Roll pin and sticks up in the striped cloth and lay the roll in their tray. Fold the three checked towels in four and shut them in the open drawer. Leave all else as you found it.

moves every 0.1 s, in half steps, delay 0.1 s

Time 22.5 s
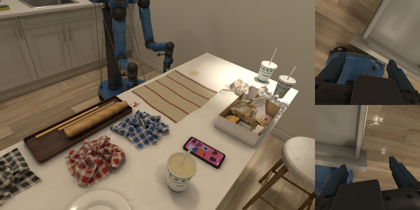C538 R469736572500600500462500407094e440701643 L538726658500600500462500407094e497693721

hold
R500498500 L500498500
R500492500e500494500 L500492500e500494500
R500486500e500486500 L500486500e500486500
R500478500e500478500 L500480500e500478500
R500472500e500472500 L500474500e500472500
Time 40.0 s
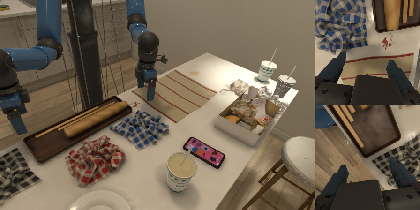C538 R393633379500600501544501410094e393598454 L496632435500600500456500590094e479584513

hold
R508500508500498500470 L509498520500498500500
R521504513500496500500 L524500539500496500500
R535506520498494500500 L541504558500494500500
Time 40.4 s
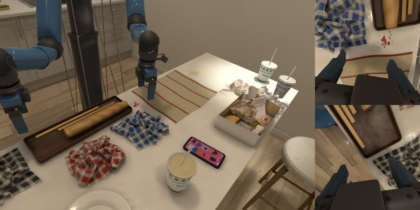C538 R395633380500600501545501411094e394599456 L498632439500600500454501589094e480586516

R543508526498492500500 L550504575500492500500
R548508529500492500500 L553502583500492500500
R546506530500492500500 L553502583500492500500
R544506530500492500500 L553504583502492500500
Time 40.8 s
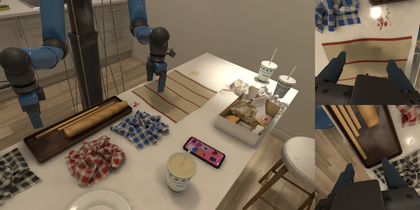C538 R405635386499600500551500414064e397601461 L510633456500600499449501586094e483595529

R544508528500492498500 L551504583502492500500
R546508528500490498500 L551502581500492500500
R546506530500490500500 L553502581500490500500
R546506530500492500500 L555504581502490500500
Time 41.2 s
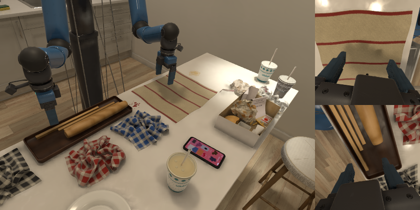C538 R415636392500600499557500418064e399603467 L521633475500600499443501582094e484600541

R546504530502492500500 L550508577502492500500
R546504530502492500500 L531506546
R542504528500492500500 L509502514
R525504515 L500498500500500498500
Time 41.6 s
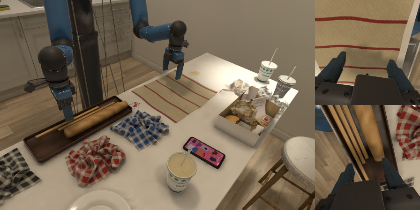C538 R425637399499600500561500421064e401604471 L528635485500600499441500580094e484602547

R506502504
hold
hold
L500500500
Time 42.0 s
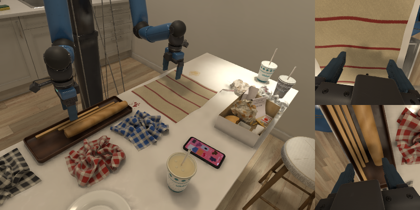C538 R426638399499600500562500421064e401604471 L528634485501600499441501580094e484602547

hold
hold
hold
hold
R519502509500496498494 L513502511500496500500
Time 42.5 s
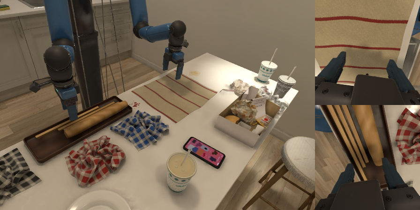C538 R426637399499600500562500421064e401604471 L528635485501600499441501580094e484602547

R539508520500492498500 L529504524500492500500
R560516531500490500500 L544508542500488500500
R572520538500488500504 L555510553500486502500
R566522536500486500500 L559508557502484502500
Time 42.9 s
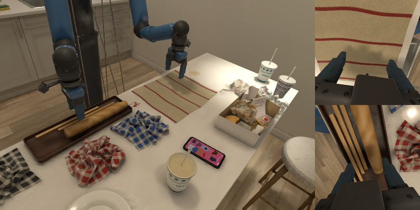C538 R435640404500600500567500425064e403604474 L535636492500600499435501576094e486602550

R552522529502488498500 L559506557502484500500
R535522520502490498500 L557506559500488498500
R519522513500494498500 L553504559500492498500
R509522512 L551502561
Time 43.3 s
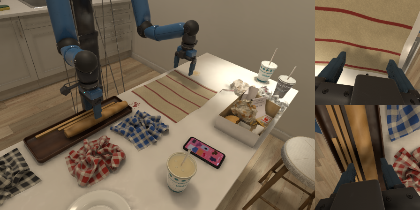C538 R446645410500600501573500431058e404605476 L548638505500600499428500569094e490602554

R507522510 L550502563
R508522508500498500500 L550504567502500500500
R508522508 L548504567
R504522506 L546502568
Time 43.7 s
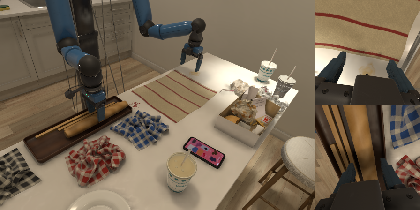C538 R447650412500600500573500432058e404605478 L559638519500600500427500568094e493602558

R502522502 L544500566
R500518502 L533500556
R500512502 L522500541
R500506500 L511498521
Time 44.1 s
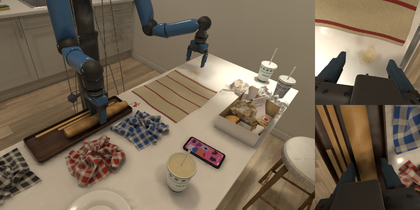C538 R448655413500600500573500432058e403605478 L568639532500600500427500568094e497601561

hold
hold
hold
hold
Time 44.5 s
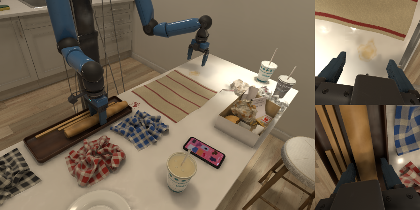C538 R448655413500600500573500432058e403605478 L569638534500600500427500568094e497601561

R498498502500500500460
R498498502500500500460
R500500500500500500460
hold
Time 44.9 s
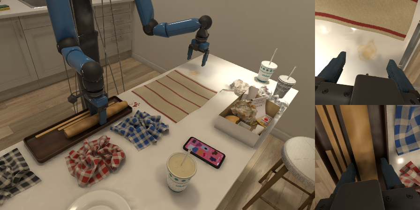C538 R448655413500600500573500432044e403605478 L569638534500600500427500568094e497601561

R500500500500500500460
R500500500500500500490
R500500500500500500490
R500500500500500500490
L500500500
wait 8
R500486500
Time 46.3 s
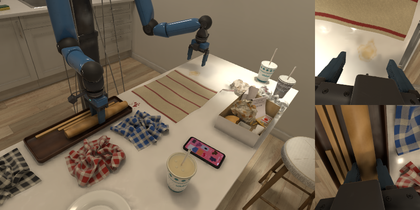C538 R448655413500600500573500432039e403605478 L569639534500600500427500568094e497601561

R502468502500502500500
R508452508
R513444513
R519456519
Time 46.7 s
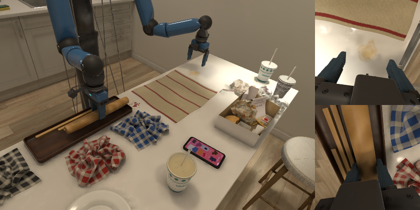C538 R450646414500600500573500432039e404605478 L569639534500600500427500568094e497601561

R525474525
R536486534500500500500
R548490543
R561492555
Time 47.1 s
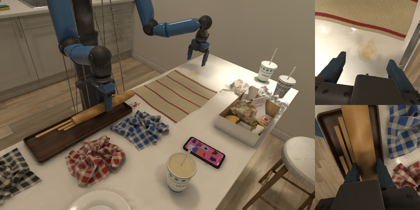C538 R457643421500600500573500431039e406605479 L569638534500600500427500568094e497601561

R571492562
R578494566
R580496568
R580496568
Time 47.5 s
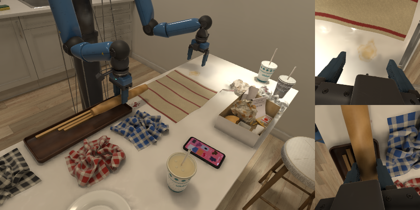C538 R474642436500600500573500431039e411604480 L569639534500600500427500568094e497601561

R580496566
R578498564
R575498560
R577500558
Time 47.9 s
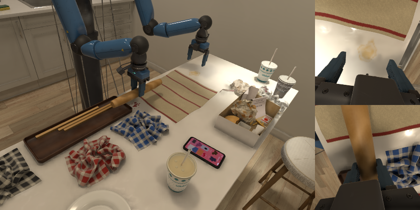C538 R491641450500600500573500431039e420602481 L569639534500600500427500568094e497601561

R581502560
R585504559
R587506559
R587508557
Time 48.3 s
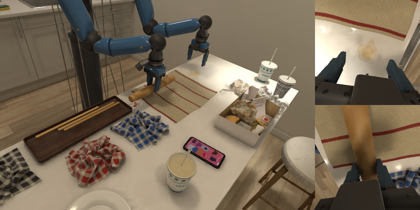C538 R510643463500600500573500431039e434597483 L569639534500600500427500568094e497601561

R585508555
R579510552
R571512546
R558514541
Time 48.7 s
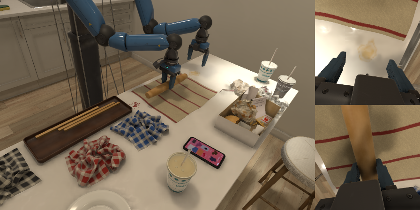C538 R525646473499600500573500431039e445590485 L569639534500600500427500568094e497601561

R548516535
R533520526
R521524517
R513524511
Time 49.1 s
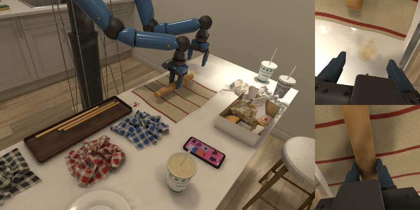C538 R535651481500600500573500431039e456581488 L569639534500600500427500568094e497601561

R506520506
R502510502
hold
hold
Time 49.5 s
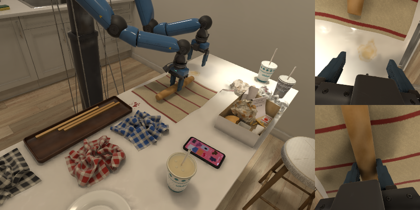C538 R536654482500600500573500431039e458580488 L569639534500600500427500568094e497601561

hold
R498502500
R500506500
R500506500
R500506500
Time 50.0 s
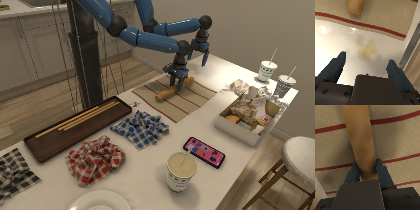C538 R536655482500600500573500431039e458580488 L569639534500600500427500568094e497601561

R500508500
R500506500
R498498500
hold
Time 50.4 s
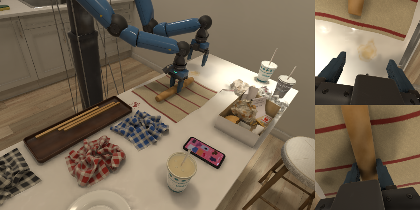C538 R536656482500600500573500431039e458579488 L569638534500600500427500568094e497601561

hold
hold
R500498500
hold
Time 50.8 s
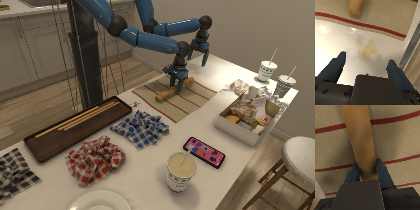C538 R536656482500600500573500431039e458580488 L569639534500600500427500568094e497601561

R500500500500500500525
hold
hold
hold
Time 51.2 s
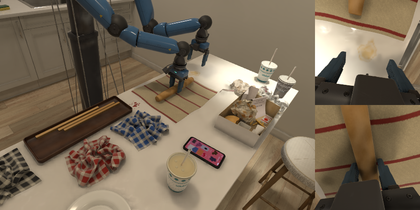C538 R536656482500600500573500431059e459579488 L569639534500600500427500568094e497601561

hold
hold
hold
hold
R498484500
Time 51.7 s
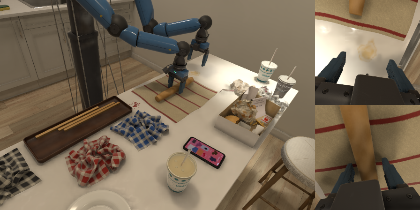C538 R536656482500600500573500431064e459579488 L569639534500600500427500568094e497601561

R498466500
R496454498
R494448498
R492458496
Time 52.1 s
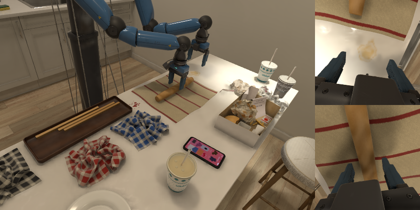C538 R536648481500600500573500431064e457581488 L569639534500600500427500568094e497601561

R486478493
R475490487498500502500
R463494480
R448496471500500500500
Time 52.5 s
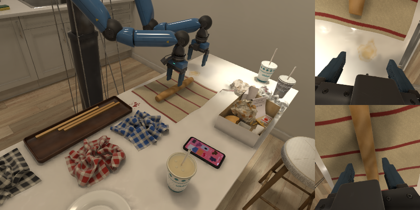C538 R530643479500600499573500431064e451586487 L569639534500600500427500568094e497601561

R438496463
R428496458
R421498454
R415498451
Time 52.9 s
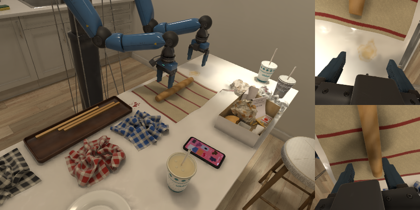C538 R515643469501600500573499431064e437595485 L569639534500600500427500568094e497601561

R413498449
R411498447
R411500445
R415500445
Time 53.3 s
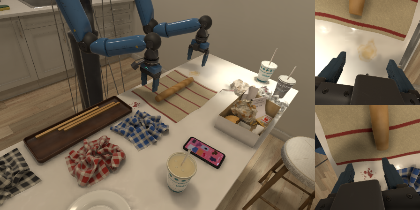C538 R496642458501600500573499431064e422602483 L569639534500600500427500568094e497601561

R419500446
R425500448
R429500450
R429502448
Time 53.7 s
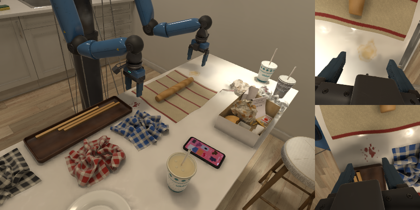C538 R479642446501600500573500431064e411605483 L569639534500600500427500568094e497601561

R427502444
R423502440
R421504440
R423504440
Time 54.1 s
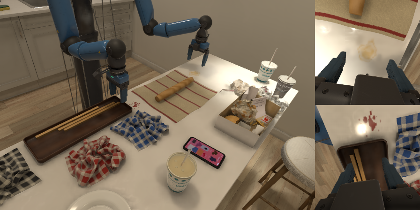C538 R464642435501600500573500431064e405606484 L569639534500600500427500568094e497601561

R423506438
R425506438
R427506442
R431508444
